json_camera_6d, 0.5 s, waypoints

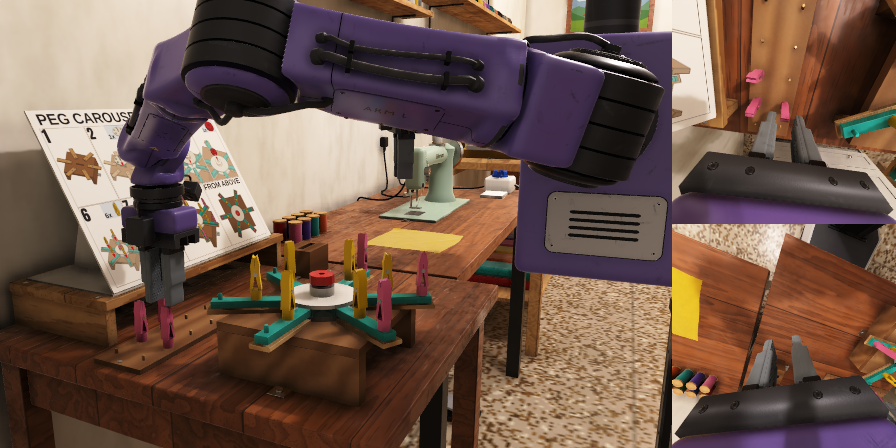R 127 -99 1095, 1 98 21, 7 20 -98, 24. L -238 97 805, 1 98 20, 89 9 -45, 24. Base. Camera 346, -1 -98 -21
{"right": {"position": [0.127, -0.099, 1.095], "rotation": [0.998, -0.019, 0.065, 0.068, 0.205, -0.976], "gripper": 0.024}, "left": {"position": [-0.238, 0.097, 0.805], "rotation": [0.455, -0.182, 0.872, 0.891, 0.085, -0.446], "gripper": 0.024}, "base": [0.000, 0.000, 0.000]}

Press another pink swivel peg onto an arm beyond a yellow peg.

{"right": {"position": [0.127, -0.099, 1.095], "rotation": [0.998, -0.017, 0.066, 0.068, 0.205, -0.976], "gripper": 0.024}, "left": {"position": [-0.237, 0.122, 0.810], "rotation": [0.454, -0.184, 0.872, 0.891, 0.090, -0.445], "gripper": 0.024}, "base": [0.000, 0.000, 0.001]}
